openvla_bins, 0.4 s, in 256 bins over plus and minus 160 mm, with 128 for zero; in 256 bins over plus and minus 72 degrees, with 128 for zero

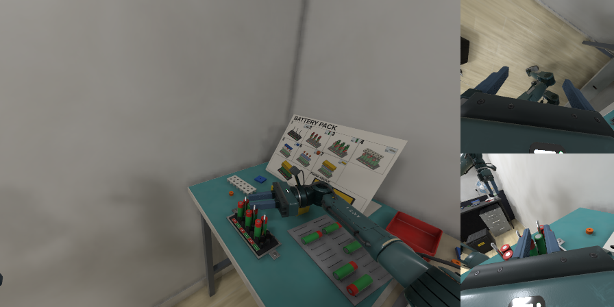R 70 148 541, -99 12 4, -2 -42 91, 27. L -428 223 246, 0 91 42, 69 -30 65, 110. Base. Head 14 25. Camera 446, 0 -91 -42

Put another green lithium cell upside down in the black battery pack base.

128 118 122 128 128 128 58 128 128 128 128 128 128 255 128 128 128 128 128
